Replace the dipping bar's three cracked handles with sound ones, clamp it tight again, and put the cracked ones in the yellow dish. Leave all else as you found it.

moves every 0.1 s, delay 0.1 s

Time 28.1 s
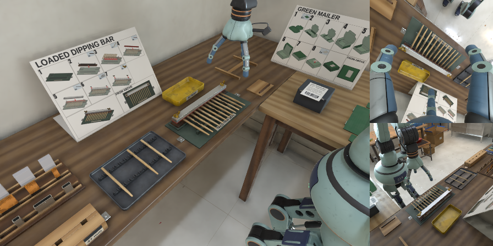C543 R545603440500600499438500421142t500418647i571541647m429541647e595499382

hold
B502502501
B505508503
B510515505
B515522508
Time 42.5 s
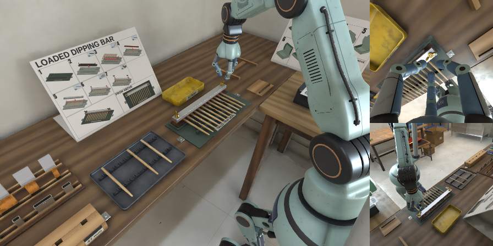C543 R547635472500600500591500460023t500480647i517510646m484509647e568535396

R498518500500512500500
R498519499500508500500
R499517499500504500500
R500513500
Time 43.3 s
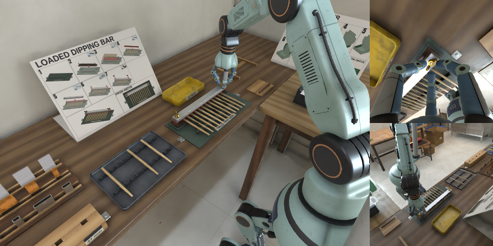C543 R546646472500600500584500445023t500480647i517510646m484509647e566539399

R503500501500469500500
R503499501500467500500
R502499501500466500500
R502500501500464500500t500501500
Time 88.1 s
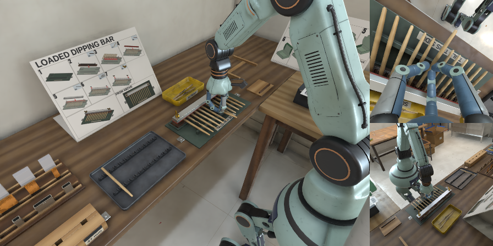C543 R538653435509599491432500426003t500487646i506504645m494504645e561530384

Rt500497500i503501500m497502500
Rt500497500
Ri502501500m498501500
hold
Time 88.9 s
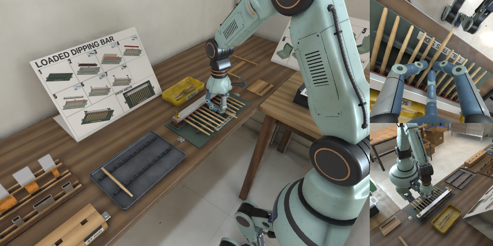C543 R538652435509599491432500426013t500482646i511507645m489507645e561530384

Rt500500501m496502502
Rt500501500i503501501m497501501
hold
Ri501501500
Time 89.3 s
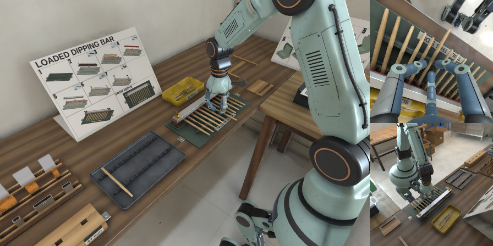C543 R538652435509599491432500426022t500481647i516509646m484509646e561530384

hold
Rt500501500i499500500m501500500
R503497497500498500500t500503499i496498498m504498498
R508493493501496501500t500501500i499499500m501500500
R518493486502488504500t500504500i497498500m503498500
R528497477503478506500m502499501
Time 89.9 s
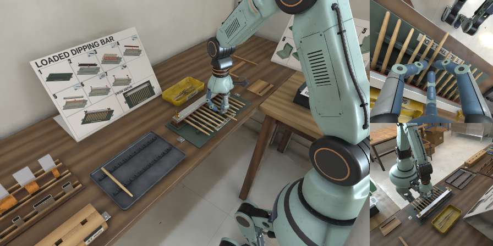C543 R539650433509599492435500424018t500483646i514508646m485508646e562528381

R534499473504474506500t500504500i497498500m503498500
R535500472504476505500t500504500i496498500m504498500
R528504477502485503500t500504500m504498500
R519510483t500504500i496498500m504498500
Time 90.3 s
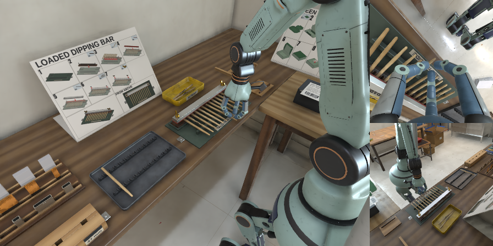C543 R553649422501600500464500407011t500487646i512507646m488507646e571520370

R508512492500499500500t500504500i496498500m504498500
R499509500t500504500i496498500m504498500
R495505504t500504500i496498500m504498500
R493502505t500504500i496497500m504497500
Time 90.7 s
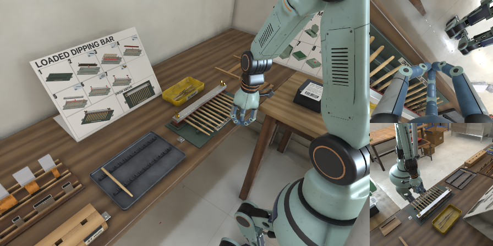C543 R557654418500600501469500405002t500492646i508505647m492505647e571519370

R492500506t500503499i496497498m504497498
R492500507t500507497i491495495m509494495
R492500507t500508496i490494494m509495494
R491500508t500505497i493496496m506497496
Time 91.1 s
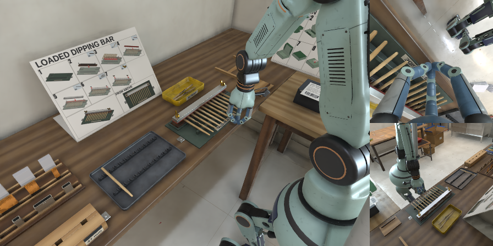C543 R554654421500600500469500405000t500493647i507504647m494503647e570521372

R491500508t500504498i494496497m505498497
R492500508
R495500505
hold
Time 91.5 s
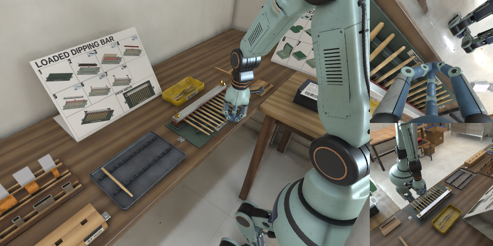C543 R550654424500600500469500405000t500494647i507504647m494503646e568522374

hold
hold
hold
R501493499
R502486498
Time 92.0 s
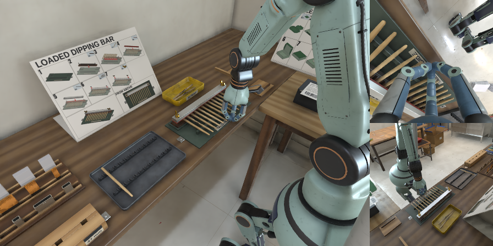C543 R550654425500600500469500405000t500494647i507504647m494503646e568522375

R499481495500502500500t500505498i493496496m506497497
R491479492500506500500
R476486484499514500500t500503498i495497497m504498498
R462495477499521500500t500498499i500500498m499501499
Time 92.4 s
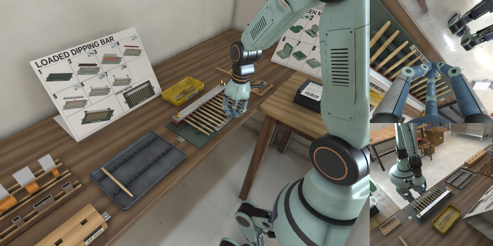C543 R549646423500600501465501406000t500493647i507504647m494503647e571519368

R458499474500523500500t500494499i505502499m495503499
R461501476500522501500i504502500m496502500
R473504483499516501500t500495500i504502500m496503500
R486506491499508501500
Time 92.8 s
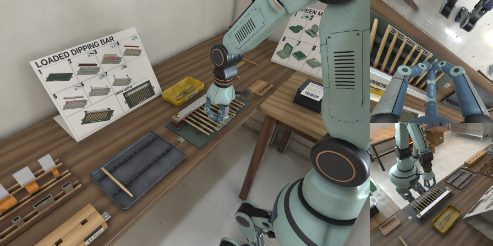C543 R532645412501600501437501422006t500489646i510505646m491505646e568519364

R494504496m498501500
hold
R500500500500500500500
hold
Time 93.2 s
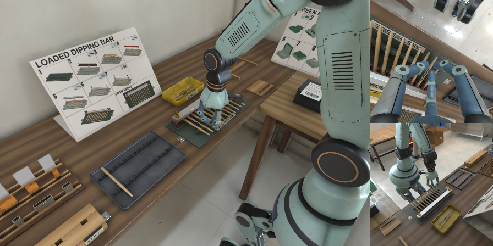C543 R528647410500600500431500427011t500486647i512507646m488507646e566520365

hold
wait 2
R497506497
R495511495
R496512496500499500500
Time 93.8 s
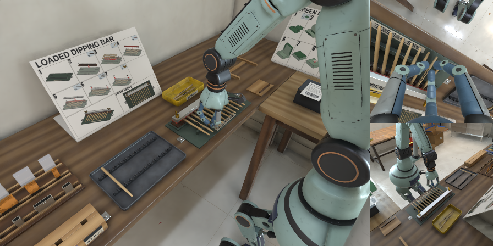C543 R527648409500600500431500427011t500486647i512507646m488507646e565520365

R497512498
R499511499
R500509499
R500505499
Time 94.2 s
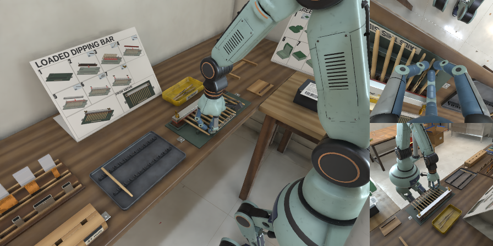C543 R526653408500600500432500427011t500486647i512507646m488507646e562522368

R500502500
hold
hold
Ri496498500m504498500
hold
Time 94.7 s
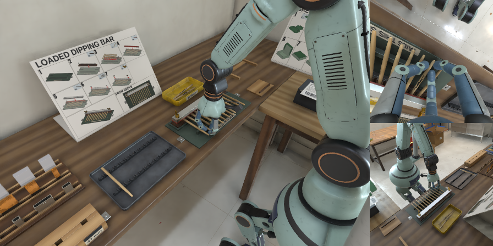C543 R526654408500600500432500427012t500486647i512507646m488507646e562522368

hold
Rm504497500
Ri501500500m504497500
Ri501500500m505496500
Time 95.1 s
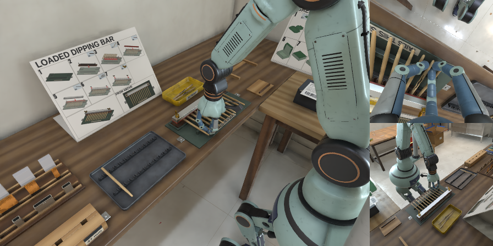C543 R526654408500600500432500427007t500485647i509505647m492506647e562522368

Rt500503499i497498499m503497498
Rt500507497i491495495m508494494
Rt500511495i486492492m512492491
R501500499t500511495i487492492m512492491
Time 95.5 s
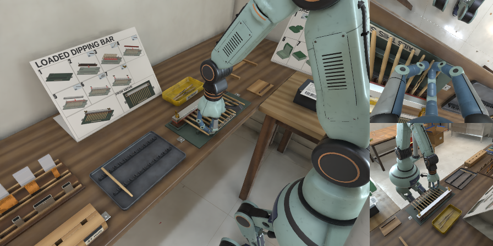C543 R526654408500600500432500427004t500486647i507504646m494505647e562522368

R504500496m512492491
R507500493
R510500491t500511495
R512499490
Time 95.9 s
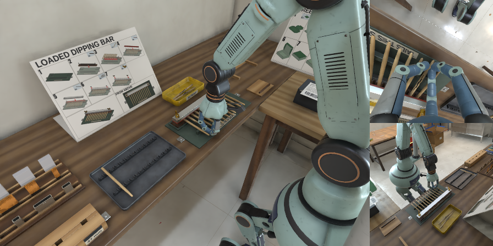C543 R528654406500600500432500427002t500487646i506504645m495504646e562522368

R511498490
R510494491
R506483495
R502474499499501500500
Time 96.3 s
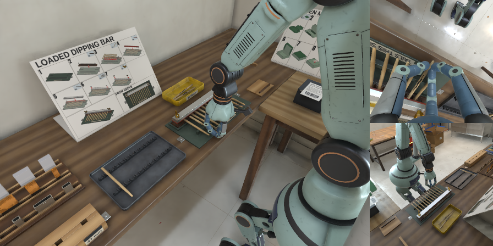C543 R533652402500600500432500427002t500487646i506504646m495504646e566519364

R498470504499503500500
R493472512500508500500
R484480526500518500500
R475490539500527499500
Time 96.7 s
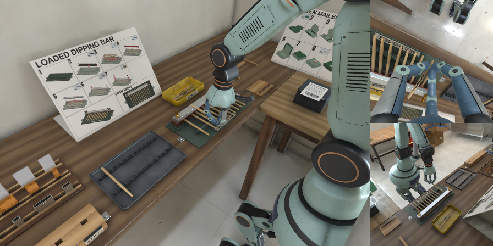C543 R531640406499600500425500434002t500487646i506504645m495504646e572516358

R469497548500532499500
R467499553500536500500
R467500553500537501500
R466500554501537501500
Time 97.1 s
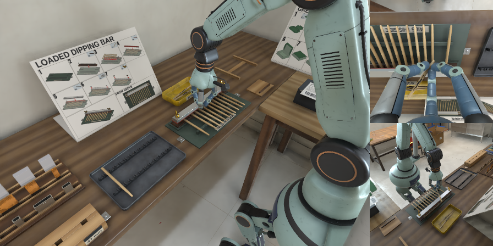C543 R517638427501600499402501479002t500487646i506504645m495504646e562523370

R466500553501537501500
R467501552501536501500
R469501550501534501500
R473501545501531501500
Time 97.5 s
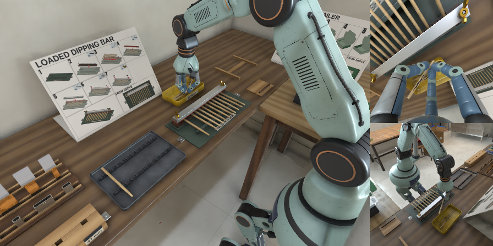C543 R503638451501600499406501534002t500487646i506504645m495504646e552536386

R481503531501522501500
R489505517501512501500
R495504507501505501500
hold
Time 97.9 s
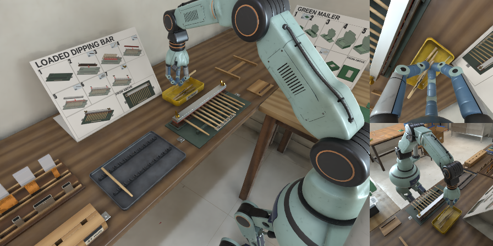C543 R496639463500600500419501559002t500487646i506504645m495504646e546549396

hold
hold
R499505500
R499513501498500501500
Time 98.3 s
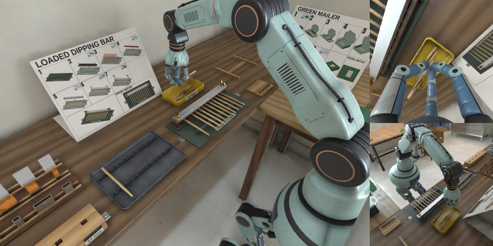C543 R496640463500600500419500559002t500487646i506504645m495504646e546550397

R500523501497500502500
R500529502496500503500
R500527501
R500522501499500501500
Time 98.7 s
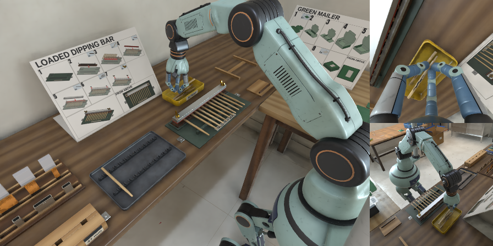C543 R496650463497600495419500559002t500487646i506504645m495504646e545554400

R500516500
R501513500t500508496i491494494m509494494
R501507500t500503499i497498498m503498498
Rt500499500i501501500m499501500
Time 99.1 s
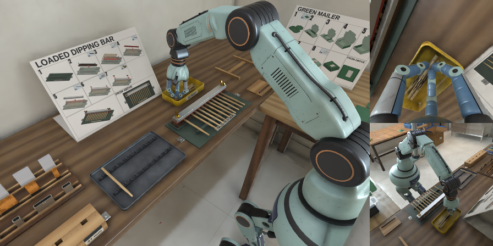C543 R496657463496600495419500559002t500487647i506504646m495504645e544558402

R500502500t500497500i502502500m497502500
Rt500497500i502502500m496502501
Rt500498499
Ri502501500
